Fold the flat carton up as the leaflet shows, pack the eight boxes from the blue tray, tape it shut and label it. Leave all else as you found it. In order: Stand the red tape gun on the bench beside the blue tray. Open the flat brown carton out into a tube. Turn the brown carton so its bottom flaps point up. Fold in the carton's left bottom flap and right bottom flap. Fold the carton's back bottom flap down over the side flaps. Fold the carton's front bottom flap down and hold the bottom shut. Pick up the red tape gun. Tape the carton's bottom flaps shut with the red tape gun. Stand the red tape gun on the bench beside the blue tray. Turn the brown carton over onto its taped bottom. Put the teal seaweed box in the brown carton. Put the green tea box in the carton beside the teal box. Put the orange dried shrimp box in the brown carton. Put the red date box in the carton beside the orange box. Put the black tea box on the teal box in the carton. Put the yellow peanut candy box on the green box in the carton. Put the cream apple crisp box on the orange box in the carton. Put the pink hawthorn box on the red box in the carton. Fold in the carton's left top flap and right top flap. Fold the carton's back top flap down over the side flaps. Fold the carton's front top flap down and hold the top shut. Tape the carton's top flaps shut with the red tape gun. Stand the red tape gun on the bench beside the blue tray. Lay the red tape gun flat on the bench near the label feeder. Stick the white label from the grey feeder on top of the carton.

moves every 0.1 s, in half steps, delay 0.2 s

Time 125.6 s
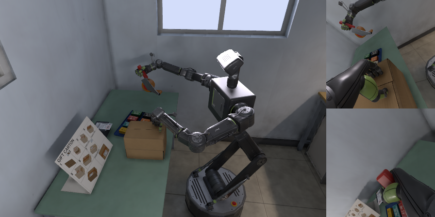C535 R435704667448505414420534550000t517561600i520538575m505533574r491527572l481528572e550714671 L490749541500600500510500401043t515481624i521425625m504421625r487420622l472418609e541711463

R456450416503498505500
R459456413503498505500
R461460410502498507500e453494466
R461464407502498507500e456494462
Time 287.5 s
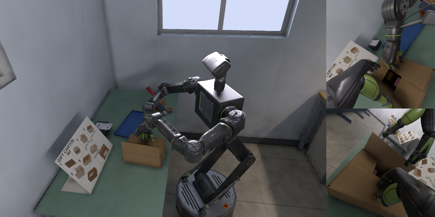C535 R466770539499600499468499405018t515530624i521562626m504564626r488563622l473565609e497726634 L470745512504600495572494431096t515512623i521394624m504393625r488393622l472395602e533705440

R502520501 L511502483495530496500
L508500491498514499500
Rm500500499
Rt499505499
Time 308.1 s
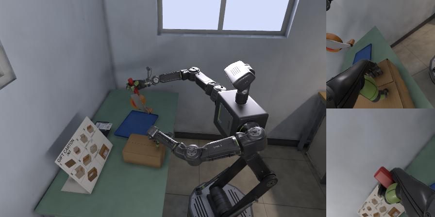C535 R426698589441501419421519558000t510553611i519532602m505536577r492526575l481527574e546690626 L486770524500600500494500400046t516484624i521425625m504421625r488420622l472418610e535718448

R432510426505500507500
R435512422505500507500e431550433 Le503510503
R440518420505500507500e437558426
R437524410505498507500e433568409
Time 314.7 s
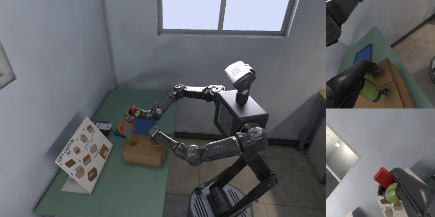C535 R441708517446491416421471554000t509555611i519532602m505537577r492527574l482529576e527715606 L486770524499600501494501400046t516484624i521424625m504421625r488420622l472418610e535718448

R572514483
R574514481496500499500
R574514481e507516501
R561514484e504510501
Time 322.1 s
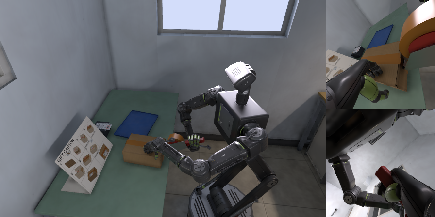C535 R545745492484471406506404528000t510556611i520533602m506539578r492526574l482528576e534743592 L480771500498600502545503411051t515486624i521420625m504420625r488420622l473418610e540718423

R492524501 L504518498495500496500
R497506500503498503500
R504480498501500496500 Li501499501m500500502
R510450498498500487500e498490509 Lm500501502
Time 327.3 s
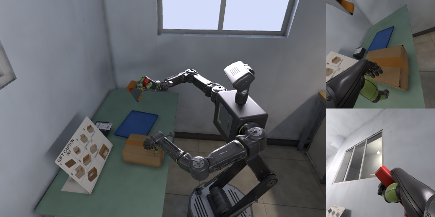C535 R459669537447516417455412512000t510556611i519533602m506539578r492526575l481528576e548693627 L480762501500600500545500411050t515486624i521421626m504421625r488420622l473418610e539712422

hold
hold
R490500539501508490500
R475506581495514478500
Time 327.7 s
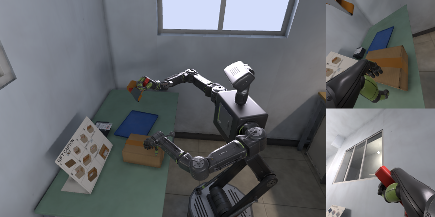C535 R459669537447517417455412511000t510556611i519533602m506539578r492526575l481528576e548693627 L480762501500600500545500411050t515486624i521421626m504421625r488420622l473418610e539712421

R474508601494514474500
R480512601492514475500
R484518599491514474500
R488524597489512473500
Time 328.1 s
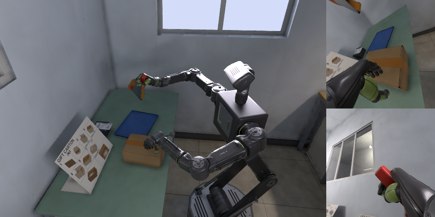C535 R454672557442521421441423523000t510556611i519532602m506539578r492526575l481528576e557693631 L480762501500600500545500411050t515486624i521421626m504421625r488420622l473418610e539712421

R495526598486512473500
R501528598486512473500
R508532593485510471500e545508512 Le499498504
R513536590484510473500e543520511 Le497496503
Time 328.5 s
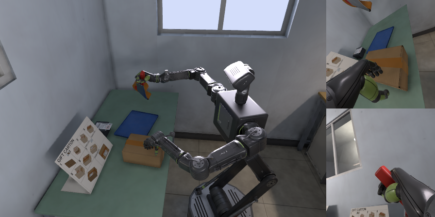C535 R452679579440523424429440538000t510556611i519532602m506539578r492526575l481528576e567693635 L480762501500600500545500411050t515486624i521421626m504421625r488420622l473418610e539712421

R518540586481510473500e543530508 Le497496503
R523546585481510473500e543532505
R526546580479508475500e541526504
R529548577478506473500
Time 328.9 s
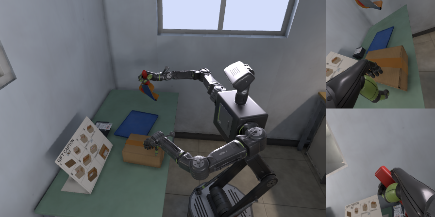C535 R456689599439522424423463552000t510556611i519532602m506539578r492526575l481528576e578699636 L480762501500600500545500411050t515486624i521421626m504421625r488420622l473418610e539711421

R536548572477506475500
R540550568477506475500
R543552560477504475500
R546552557475504476500
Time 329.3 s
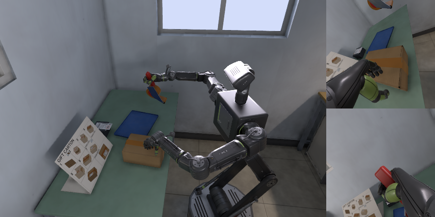C535 R463700615439518423421489560000t510556611i519532602m506539578r492526575l481528576e587704636 L480762501500600500545500411050t515486624i521421626m504421625r488420622l473418610e539711421

R550554553473504477500
R552554547473502477500
R553554542473502477500
R553556537473502480500
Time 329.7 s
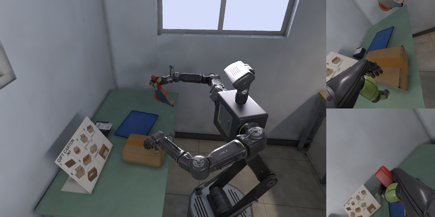C535 R473713627439511421423515561000t510556611i519532602m506539578r492526574l481528576e597709635 L480762501500600500545500411050t515486624i521421626m504421625r488420622l473418610e539711421

R539572522482500484500
R519588508e502554486
R504598501500500497500e490568481
R501598498e484572476
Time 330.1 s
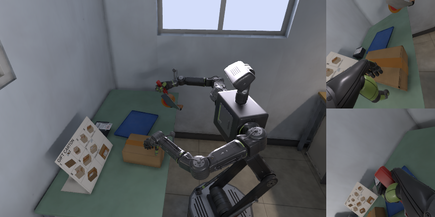C535 R482729632440504420425531558000t510556611i519532602m506539578r492526574l481528576e602717632 L481762501500600500545500411050t515486624i521421626m504421625r488420622l473418610e539711421

R503562497e489546482
Re494514495
hold
hold
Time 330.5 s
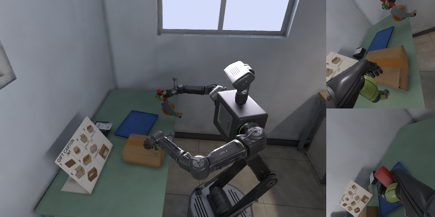C535 R481744632440504420425531558000t510557611i519532602m506539578r492526574l481528576e600729628 L480762501500600500545500411050t515486624i521421626m504421625r488420622l473418610e539711421

R501496498501500496500
hold
R501496498498500496500
L501498498
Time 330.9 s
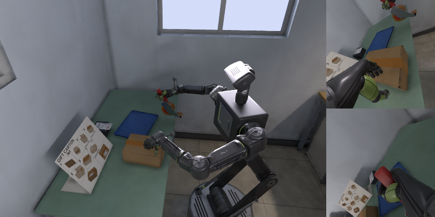C535 R481744632440505420425532558000t510557611i519532602m506539578r492526574l481528576e600728628 L480762501500600500545500411050t515486624i521421626m504421625r488420622l473418610e539711421

hold
hold
R503494500
Rm500498499r500500499
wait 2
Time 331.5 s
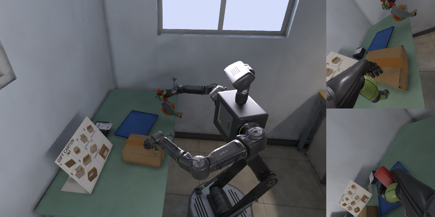C535 R481743632440504420426533558000t510557611i519532602m506539578r492526574l481528576e600728628 L480762501500600500545500411050t515486624i521421626m504421625r488420622l473418610e539711421

B501497500
B505488500
B510476501
B514465501
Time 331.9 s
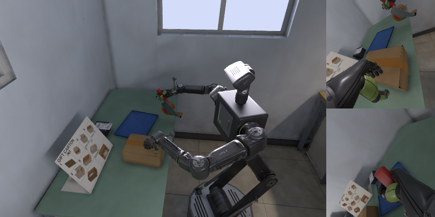C535 R481743633440504420425533558000t510557610i519532602m506539578r492527575l481528576e598728630 L480762502500600500545501411050t515486624i521421626m504421625r488420622l473418610e538711423

B517457501
B519452501
B519452501
B518456501
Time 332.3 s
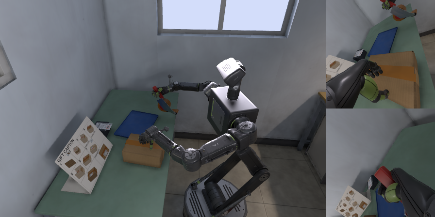C535 R469744650440504420425533558000t510557610i519532602m506539578r492527575l481528576e587728646 L468762518500600500545500411050t515486624i521421626m504421625r488420622l473418610e527711439

B515463501
B511473501
B506485500
R508490494 B497506500
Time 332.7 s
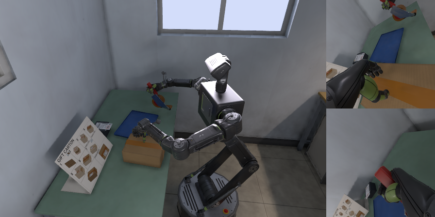C535 R458744664440504420425533557000t510557610i519532602m506539578r492527575l481528576e577728660 L458762533500600500545500411050t515486624i521421626m504421625r488420622l473418610e517711453

B493517500
B494515500
hold
hold
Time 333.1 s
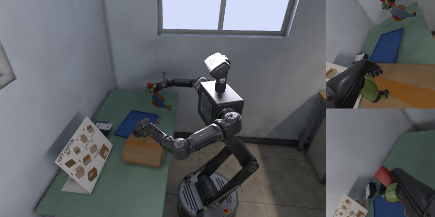C535 R462742659440504420425532558000t510557610i519532602m506539578r492527575l481528576e580727657 L462761527499600501545501411050t515486624i521421626m504421625r488420622l473418610e520711449

hold
R495502506
hold
hold
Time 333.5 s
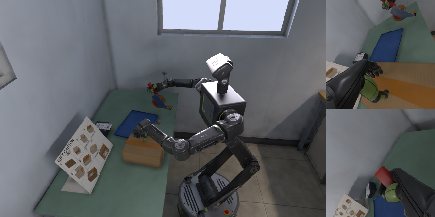C535 R460744662440504420425533558000t510557610i519532602m506539578r492527575l481528576e579728657 L460762530500600500545499411050t515486624i521421626m504421625r488420622l473418610e519711450

hold
hold
hold
hold
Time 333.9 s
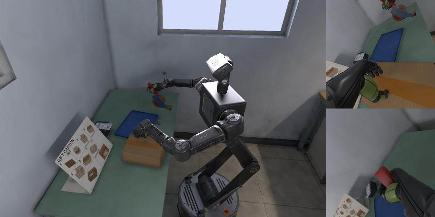C535 R461743660440504420425533558000t510557610i519532602m506539578r492527575l481528576e579728657 L461762528500600500545500411050t515486624i521421626m504421625r488420622l473418610e520711450

R503494497
L504496495
hold
R504496498
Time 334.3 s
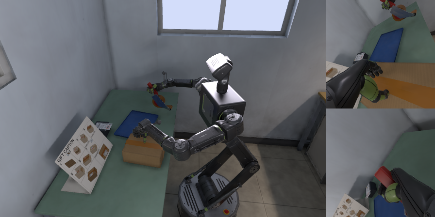C535 R460743660440504420425533558000t510557610i519532602m506539578r492527575l481528576e579728657 L460762529500600500545500411050t515486624i521421626m504421625r488420622l473418610e520711450

hold
hold
hold
R493496518
R484496534
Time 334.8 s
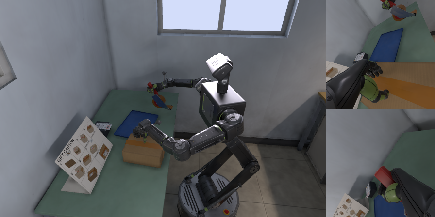C535 R461743660440504420425533558000t510557610i519532602m506539578r492527575l481528576e579728657 L460762529500600500545500411050t515486624i521421626m504421625r488420622l473418610e520711450

R486496525e472506499
Re488506498
hold
hold
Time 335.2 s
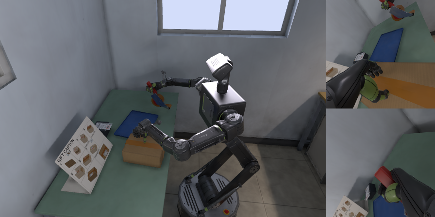C535 R458743666440504420425533557000t510557610i519532602m506539578r492527575l481528576e575729657 L460762529500600500545500411050t515486624i521421626m504421625r488420622l473418610e520711450

hold
hold
hold
R501496498
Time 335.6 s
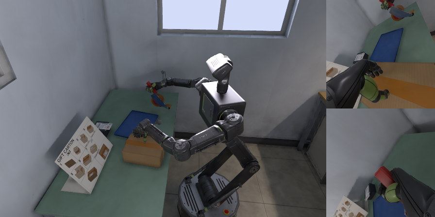C535 R458743665440504420425533558000t510557610i519532602m506539578r492527575l481528576e575729657 L460762529500600500545500411050t515486624i521421626m504421625r488420622l473418610e520711450

R501496498
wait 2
R503518497501500496500
R504540498
R504544498e488538480
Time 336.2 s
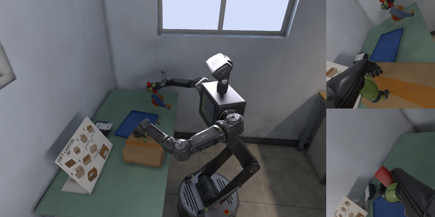C535 R458745665440504420425533558000t510557610i519532602m506539578r492527575l481528576e574730657 L461762529500600500545500411050t515486624i521421626m504421625r488420622l473418610e520711450

R503534500e487534481
R503528497e491518489
R504520498e493506496
R504510498e496500499
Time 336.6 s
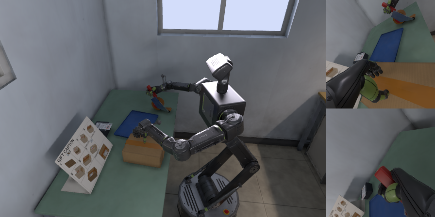C535 R458754665440504420425534558000t510557610i519532602m506539578r492527575l481528576e572737653 L460762529500600500545500411050t515486624i521421626m504421625r488420622l473418610e520711450

Re497498503
hold
hold
R501496498500500503500t506520486i500498498m500498499r500500499
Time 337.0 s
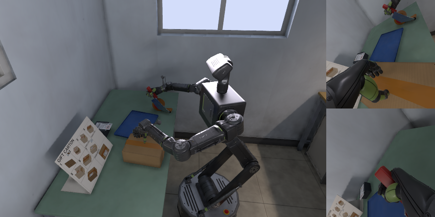C535 R458756665440505420426535558000t510557610i519532602m506539578r492527575l482528576e572737653 L461762528500600500545500411050t515486624i521421626m504421625r488420622l473418610e520712450

Rt502507496i500499500m500499500l501500500
Rt500499500i500501500m500501500r500501501l499501501
R504496498t499497500i501503502m500503501r499502502
Rt499497500i501505503m500504502r499503501l499503503
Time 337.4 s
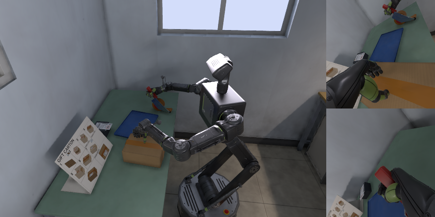C535 R458756665440505420426534558000t510554612i520532602m506539578r492527575l481528576e572737653 L460762529500600500545500411050t515486624i521421626m504421625r488420622l473418610e520711450

Rt499476508i502526517m499514527r496529533l497524526
Rt499472509i502545521m499533539r496543540l496534531
R501496498t503469509i502552518m499538539r496551536l495541526
Rt504479505i501539506m499528520r499526514l496531509
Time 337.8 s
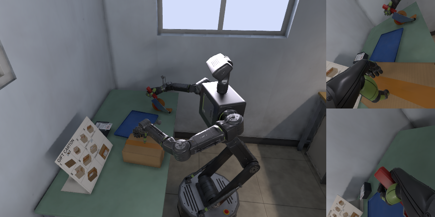C535 R458756665440505420426534557002t508536619i521555618m505551604r489548605l478547600e572738653 L461762529500600500545500411050t515486624i521421626m504421625r488420622l473418610e520711450

Rt505486504i500525500r500514505l498516502
Rt504492502i499513498m500504501r500505502l498512499
R504494501t503495501i499499501m500503501l499508499
R512496523i499487501r500503501
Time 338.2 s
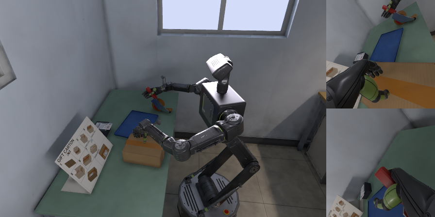C535 R458756665440505420426534558060t513514625i522598624m504579624r488579621l473578610e572738653 L460762529500600500545500411050t515486624i521421626m504421625r488420622l473418610e520712450

R520498548i500485502l500503500
R523498559i500489500m500501500
R522498561l500501500
R522496561
